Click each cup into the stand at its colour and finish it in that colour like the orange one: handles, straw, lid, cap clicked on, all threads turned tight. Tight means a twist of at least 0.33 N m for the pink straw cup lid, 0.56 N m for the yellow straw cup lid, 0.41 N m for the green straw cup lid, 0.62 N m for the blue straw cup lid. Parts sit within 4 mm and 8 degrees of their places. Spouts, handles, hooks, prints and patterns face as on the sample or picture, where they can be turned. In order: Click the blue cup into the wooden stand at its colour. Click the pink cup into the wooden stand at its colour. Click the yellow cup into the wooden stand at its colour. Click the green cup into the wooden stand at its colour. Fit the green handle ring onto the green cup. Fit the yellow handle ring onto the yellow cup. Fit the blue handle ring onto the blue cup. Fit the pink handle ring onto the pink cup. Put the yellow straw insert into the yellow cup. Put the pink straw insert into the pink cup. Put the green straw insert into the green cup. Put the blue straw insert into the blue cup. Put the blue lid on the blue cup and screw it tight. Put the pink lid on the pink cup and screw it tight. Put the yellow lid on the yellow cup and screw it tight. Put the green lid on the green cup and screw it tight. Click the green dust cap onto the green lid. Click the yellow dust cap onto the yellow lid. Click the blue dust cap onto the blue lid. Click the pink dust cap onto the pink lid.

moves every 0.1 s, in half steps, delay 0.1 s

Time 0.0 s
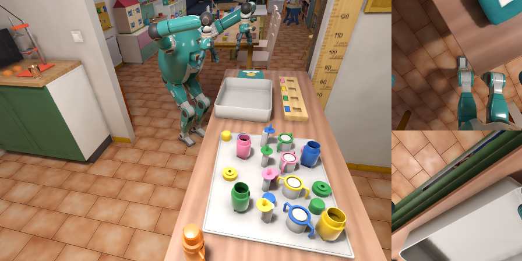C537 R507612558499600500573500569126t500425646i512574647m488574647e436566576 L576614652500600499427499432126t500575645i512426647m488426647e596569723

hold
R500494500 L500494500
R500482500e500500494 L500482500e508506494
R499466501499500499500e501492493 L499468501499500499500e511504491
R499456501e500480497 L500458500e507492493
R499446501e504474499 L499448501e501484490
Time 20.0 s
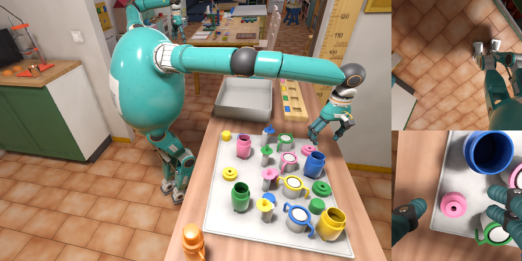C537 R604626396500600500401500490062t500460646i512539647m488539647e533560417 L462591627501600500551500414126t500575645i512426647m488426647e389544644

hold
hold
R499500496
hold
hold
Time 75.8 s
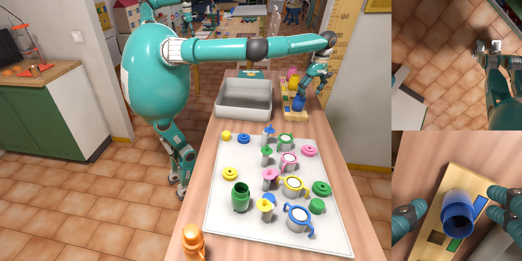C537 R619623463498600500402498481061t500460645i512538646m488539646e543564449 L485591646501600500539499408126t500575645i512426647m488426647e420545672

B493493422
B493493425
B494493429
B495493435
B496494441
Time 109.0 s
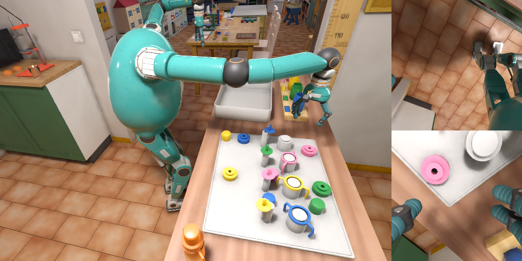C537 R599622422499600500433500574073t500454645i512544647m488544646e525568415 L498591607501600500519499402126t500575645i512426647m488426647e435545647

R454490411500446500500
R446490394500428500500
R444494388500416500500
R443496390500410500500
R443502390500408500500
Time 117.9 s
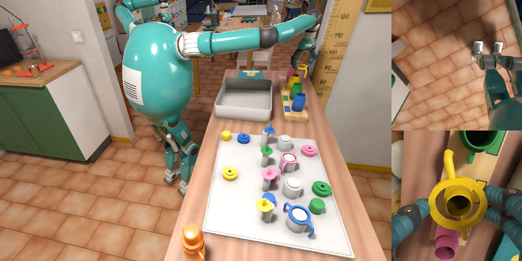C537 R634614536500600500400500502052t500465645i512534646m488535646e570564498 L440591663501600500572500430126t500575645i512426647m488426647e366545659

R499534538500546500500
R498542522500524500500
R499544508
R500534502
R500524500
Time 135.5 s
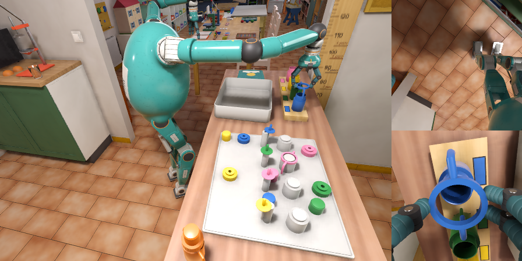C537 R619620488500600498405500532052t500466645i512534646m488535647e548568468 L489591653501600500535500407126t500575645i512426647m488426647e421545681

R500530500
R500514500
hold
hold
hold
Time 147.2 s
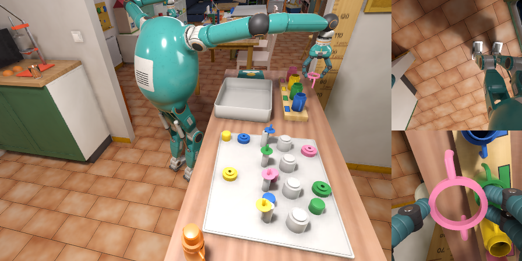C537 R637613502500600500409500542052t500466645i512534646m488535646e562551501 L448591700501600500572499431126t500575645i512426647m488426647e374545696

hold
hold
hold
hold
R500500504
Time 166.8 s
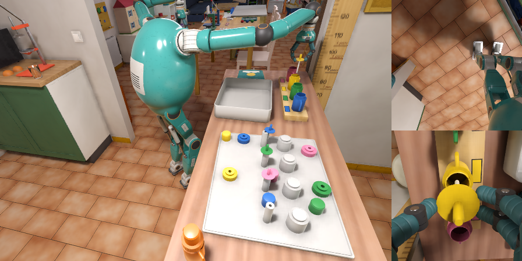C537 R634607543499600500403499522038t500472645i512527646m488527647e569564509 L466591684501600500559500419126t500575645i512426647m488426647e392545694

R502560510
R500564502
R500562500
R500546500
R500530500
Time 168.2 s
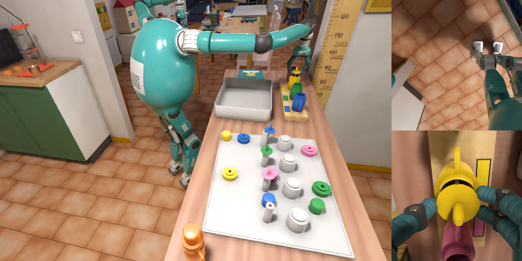C537 R634626545499600500402499521038t500472645i512527646m488527647e569573509 L466591684501600500559499419126t500575645i512426647m488426647e392545694

hold
hold
hold
R499502502
R499506504
R501510504
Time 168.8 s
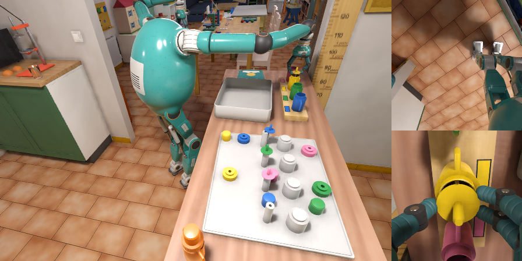C537 R634626545499600500402499521038t500472645i512527646m488527647e569573509 L466591684501600500559499419126t500575645i512426647m488426647e392545694

R500510500
R500510500
R500510500
R500510500
R500510500
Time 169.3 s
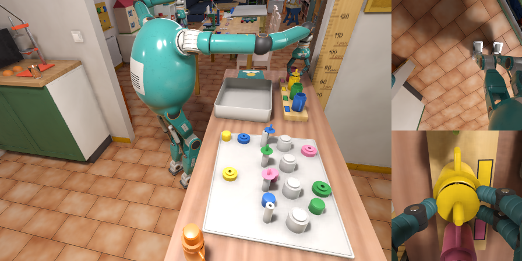C537 R634629545499600500402499521038t500472645i512527646m488527647e569574510 L466591684501600500559499419126t500575645i512426647m488426647e392545694

R500508500
R500510500
hold
R500500500
hold
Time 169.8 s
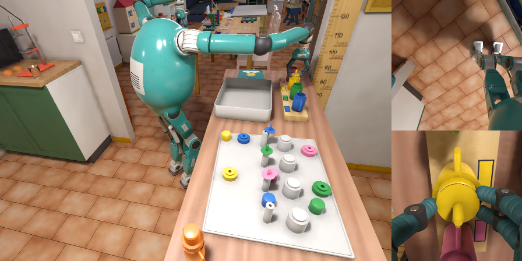C537 R634630545499600500402499521038t500472645i512527646m488527646e569575510 L465591684501600500559499419126t500575645i512426647m488426647e392545694

hold
hold
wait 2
Rt500504500i500496499m500496499
R500504500t500501500i500499500m500499500
R500506500t500499500i500501500m500501500
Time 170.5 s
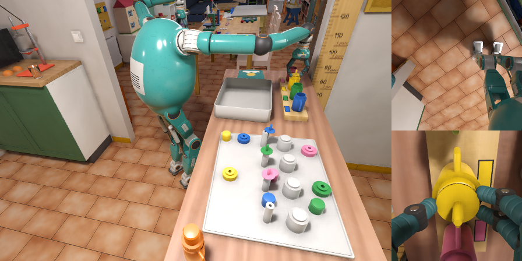C537 R634630545499600500402499521038t500472645i512527646m488527646e569575509 L465591684501600500559499419126t500575645i512426647m488426647e392545694

R500508500t500498500i500502500m500502500
Ri500502500m500502500
hold
R500502500i500501500m500501500
hold
R500498500t500496500i500504500m500504500
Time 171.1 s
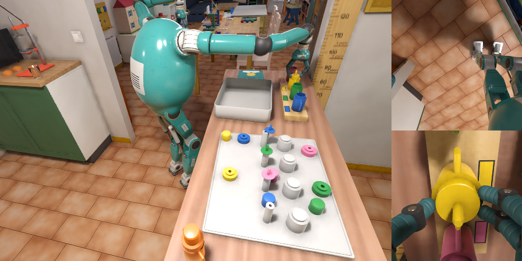C537 R634631545499600500402499521043t500470645i512529646m488529646e569575509 L466591684501600500559499419126t500575645i512426647m488426647e392545694

R500486500t500491500i500507500m500507500
R500472500t500492500m500507500
R500448500t500495500
R500434500t500499500
R500440500
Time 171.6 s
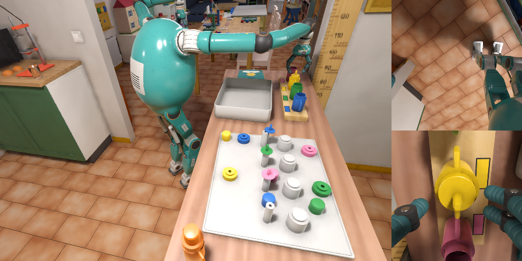C537 R634621545499600500402499521057t500462645i512536646m488536646e569571510 L466591684501600500559500419126t500575645i512426647m488426647e392545694

R500460500
R500480500
hold
hold
hold
B499499497
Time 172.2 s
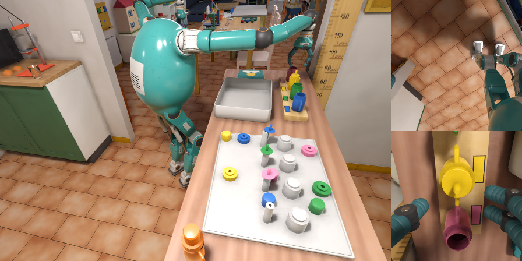C537 R634615545499600500402499521057t500462645i512536646m488536646e569568511 L466591684501600500559499419126t500575645i512426647m488426647e392545694

B497496488
B494492475
B491487461
R501500496500500500500 B488484450
B485481441
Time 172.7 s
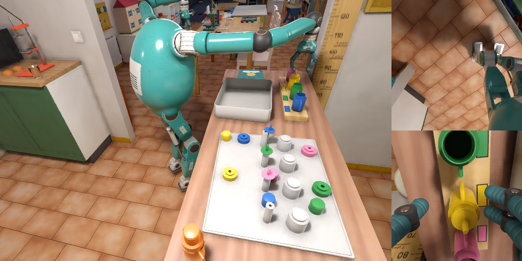C537 R630615519499600500405499531057t500462645i512536646m488536646e562568491 L478591675501600500550499413126t500575645i512426647m488426647e406545693

B483478434
R497500499 B482477428
B481477426
B481477426
B482477429
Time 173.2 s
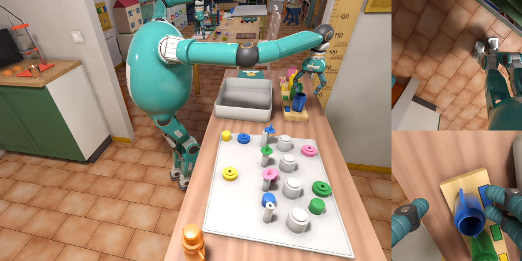C537 R611615462499600500415499553057t500462645i512536646m488536646e542568456 L501591651501600500527500404126t500575645i512426647m488426647e432545686

B484479434
B486482441
B488485450
B490488462
B494491475
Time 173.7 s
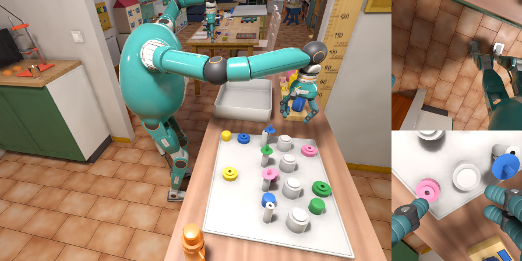C537 R580615413499600501430499572057t500462645i512536646m488536646e507568420 L518591622501600500504500400126t500575645i512426647m488426647e462545671

B497496488
hold
hold
hold
hold
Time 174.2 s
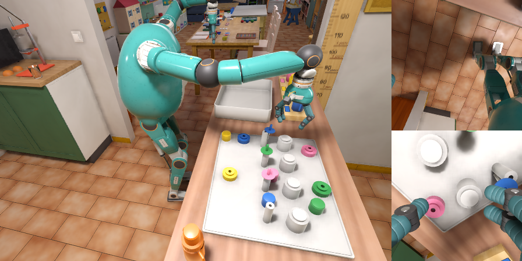C537 R577615409499600500432499573057t500462645i512536646m488536646e504568418 L519591620501600499502499400126t500575645i512426647m488426647e464545670

hold
hold
hold
hold
hold
R491502486500498500500
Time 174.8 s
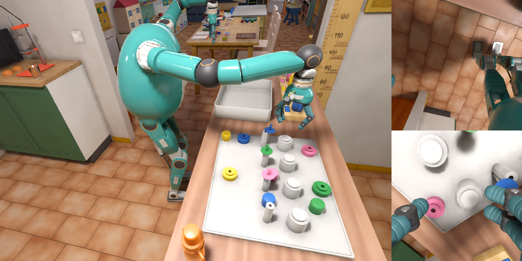C537 R576615409499600500432499573057t500462645i512536646m488536646e504568418 L519591620501600499502499400126t500575645i512426647m488426647e464545670

R479506469500492500500
R459510443500484500500
R444514422498478499500
R436518407500470497500
R432520401501466498500
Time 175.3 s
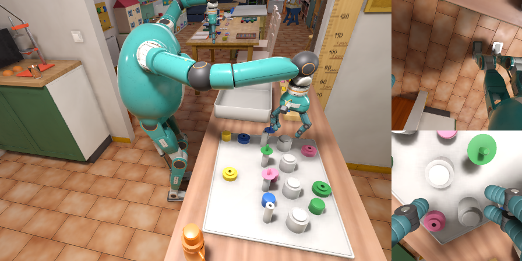C537 R568617397499600500424499565057t500462645i512536646m488536646e496568411 L519591619501600499502499400126t500575645i512426647m488426647e464545670

R434520405500468500500
R440522416498472499500
R452524434498478499500
R464522450500484500500
R478522467500490500500
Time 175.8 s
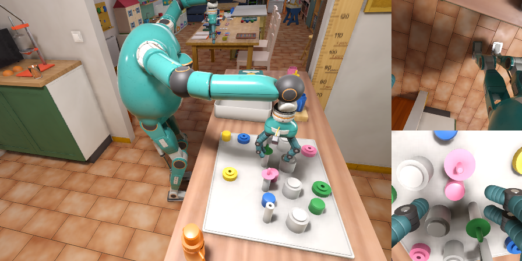C537 R552623374500600500409500542057t500462645i512536646m488536646e483568403 L519591619501600499502499400126t500575645i512426647m488426647e464545670

R490520484500494500500
R497510495
hold
R500500500
hold
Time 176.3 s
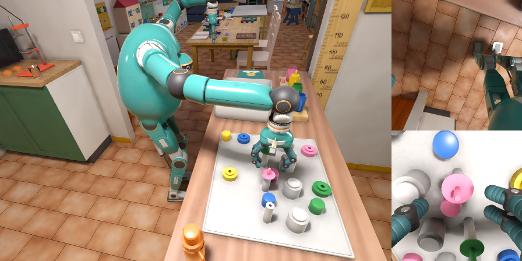C537 R549627369500600500407500537057t500462645i512536646m488536646e481569402 L519591619501600499502499400126t500575645i512426647m488426647e464545670

R500502500
R502512501
R503522503
R502532501499500502500
R501536498
R500534500
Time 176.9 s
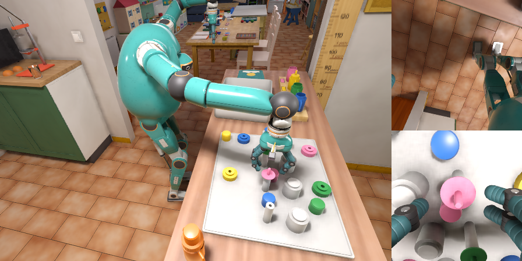C537 R549632369500600500407500537057t500462645i512536646m488536646e482571403 L519591619501600499502499400126t500575645i512426647m488426647e464545670

R500528500
R500518500
R500512500
hold
hold
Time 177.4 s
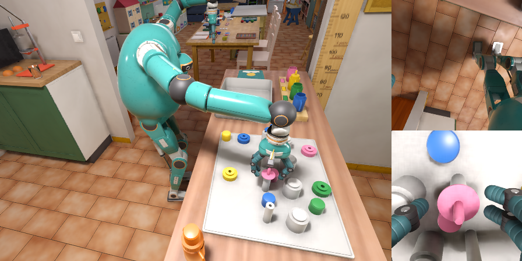C537 R549638370500600500407500537057t500462645i512536646m488536646e482574403 L519591619501600499502499400126t500575645i512426647m488426647e464545670

hold
R500502500t500508500i500492500m500492500
Rt500512500i500488500m500488500
Rt500505500i500497500m500496500
Rt500504500i500497500m500497500
Rt500507498i500495499m500495499
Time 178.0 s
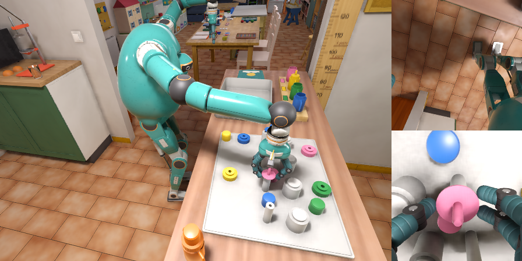C537 R549639369500600500407500537042t500470645i512529646m488529647e482574403 L519591619501600500502499400126t500575645i512426647m488426647e464545670

hold
Ri500494499m500494499
hold
R500498500t500505499
R500484500
R500464500
R500434500
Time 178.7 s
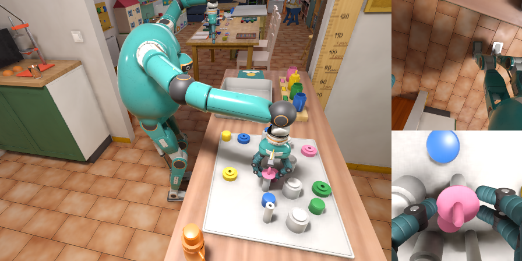C537 R549637370500600500407500537038t500472645i512527646m488527646e482573403 L519591619501600500502499400126t500575645i512426647m488426647e464545670

R500408500
R500394500
R498394499
R497418500
R499448502
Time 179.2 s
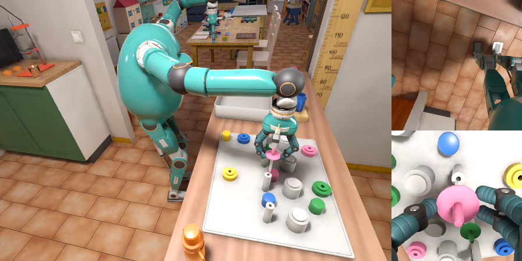C537 R549611369500600500407500537038t500472645i512527646m488527646e484562404 L519591619501600500502500400126t500575645i512426647m488426647e464545670

R500476500
hold
hold
hold
hold
B501501502
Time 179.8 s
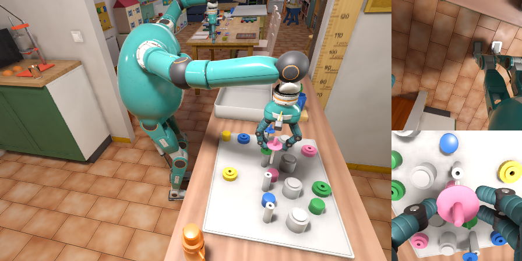C537 R549606369500600500407500537038t500472645i512527646m488527646e484561405 L519591619501600500502499400126t500575645i512426647m488426647e464545670

B503505509
B507511519
B511517528
B514522537
B516526545
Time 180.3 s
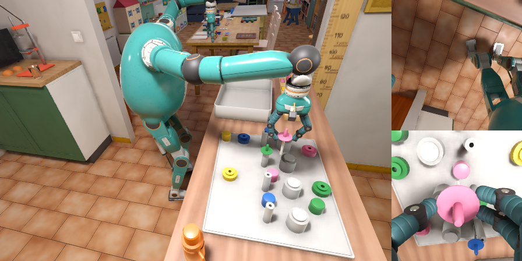C537 R566606386500600500405500530038t500472645i512527646m488527646e499561416 L516591633501600500510500400126t500575645i512426647m488426647e457545678

B518530552
B519533556
B521536560
B522537563
B522537564
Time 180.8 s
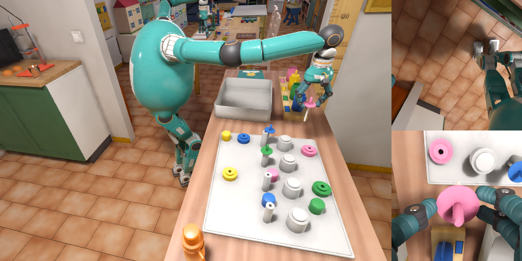C537 R601606430500600500401500511038t500472645i512527646m488527646e526561443 L504591663501600500529500404126t500575645i512426647m488426647e440545694

B521536562
B520535560
B519533556
B518530551
B515525543
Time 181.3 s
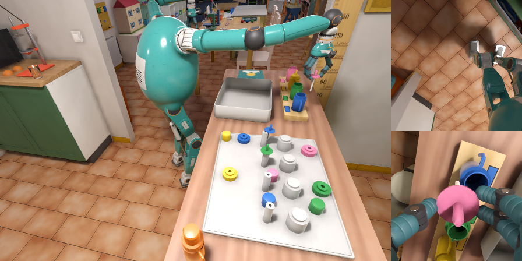C537 R631606491500600499401500488038t500472645i512527646m488527646e555561486 L483591695501600500550499413126t500575645i512426647m488426647e413545711

B512520535
B510515527
B507510518
B503505508
hold
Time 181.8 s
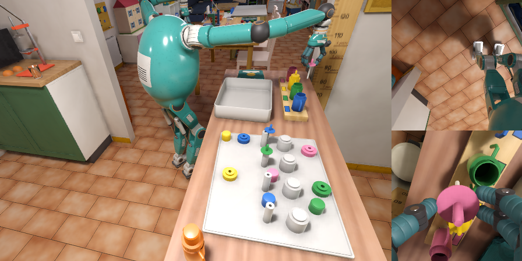C537 R640606521500600499403500477038t500472645i512527646m488527646e567561512 L471591708501600500559499419126t500575645i512426647m488426647e398545717

R499500496502500500500
hold
hold
R500500502
hold
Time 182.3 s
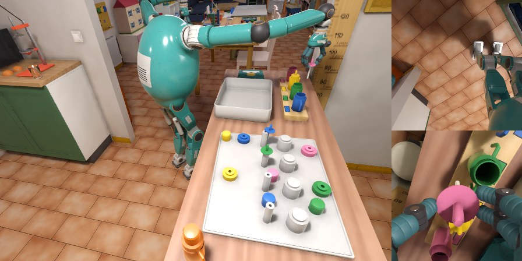C537 R640606520500600500403500477038t500472645i512527646m488527646e566561512 L471591708501600500559499419126t500575645i512426647m488426647e397545717

hold
R501492512
R501482529500498500500
R502472549500496500500
R502466567500494500500
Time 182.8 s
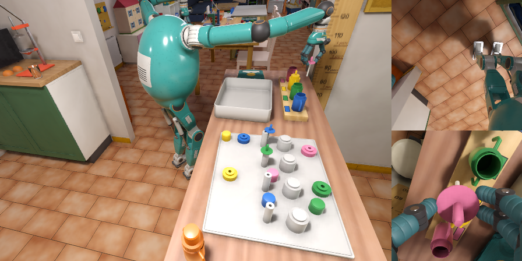C537 R640603524500600500403500476038t500472645i512527646m488527646e567561513 L471591708501600500559500419126t500575645i512426647m488426647e397545717

R502472584500492500500
R501482597500490500500
R503492606500490500500
R503500613500488500500
R503508606500490502500
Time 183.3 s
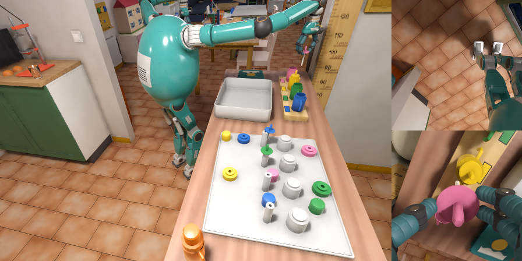C537 R640598553500600500406500467038t500472645i512527646m488527646e573560528 L471591708501600500559500419126t500575645i512426647m488426647e397545717

R502512592500492500500
R501518572500492500500
R501526555
R503540538500496500500
R502552524
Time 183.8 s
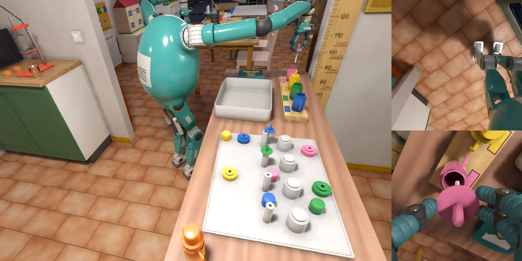C537 R641605572500600499408500461038t500472645i512527646m488527646e576563540 L471591708501600500559500419126t500575645i512426647m488426647e397545717

R501564512
R499572506
R500570502
R500558500
R500540500
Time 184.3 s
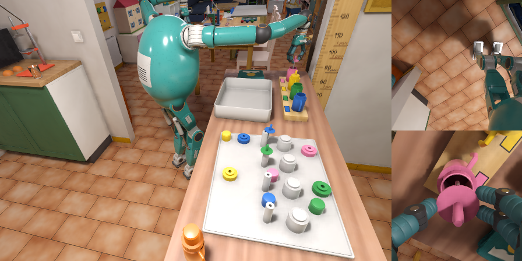C537 R641621574500600499408500461038t500472645i512527646m488527646e576570539 L471591708501600500559499419126t500575645i512426647m488426647e397545717

R500524500
R500512498
R500504500
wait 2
R502502500
R502506501
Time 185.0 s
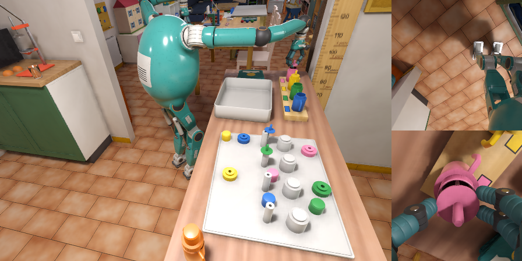C537 R641626574500600500408500461038t500472645i512527646m488527646e576573538 L471591708501600500559499419126t500575645i512426647m488426647e397545717

R500508502498500500500
R500510502
R500510500
R500510500
R500508500
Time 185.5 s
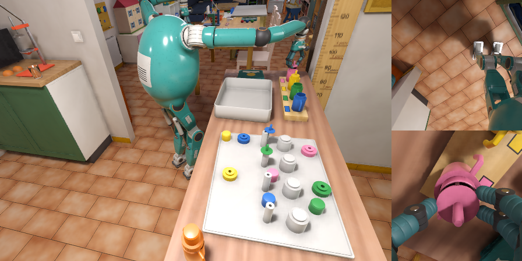C537 R641628574500600499408499461038t500472645i512527646m488527646e576574539 L471591708501600500559499419126t500575645i512426647m488426647e397545717

R500510500
R500510500
R500510500
R500510500
hold
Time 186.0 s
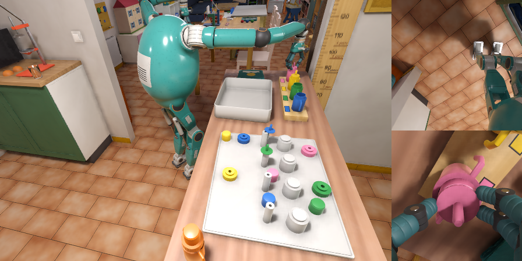C537 R641630574500600499408499461038t500472645i512527646m488527646e576575539 L471591708501600500559499419126t500575645i512426647m488426647e397545717

R500500500
hold
hold
hold
hold
hold
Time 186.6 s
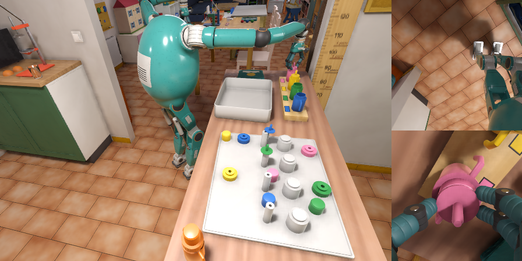C537 R641630574500600499408499461038t500472645i512527646m488527646e576575539 L471591708501600500559499419126t500575645i512426647m488426647e397545717

Rt500503500i500498500m500498500
R500504502t500499500i500499500m500499500
R500506502t500498500i500502500m500502500
R500508500t500498500i500502500m500502500
Ri500502500
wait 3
R500486500t500496500i500504500m500504500
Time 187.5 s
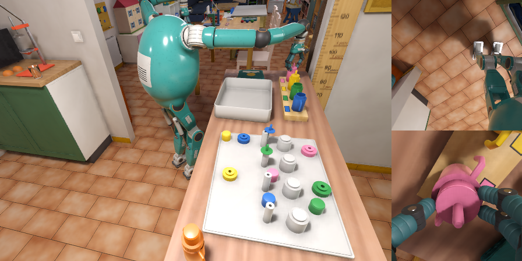C537 R641631574500600499408499461043t500470645i512529646m488529646e576575539 L471591708501600500559499419126t500575645i512426647m488426647e397545717

R500470500t500493500i500507500m500507500
R500448500m500507500
R500434500i500505500
R500440500t500498500
R500460500
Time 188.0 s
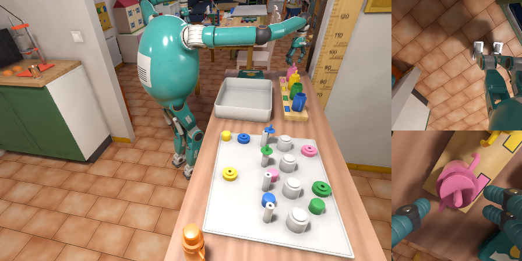C537 R641619574500600499408500461056t500463645i512536646m488536646e576569540 L471591708501600500559499419126t500575645i512426647m488426647e397545717

R500482500
R500494500
hold
hold
B499499497
B497495488
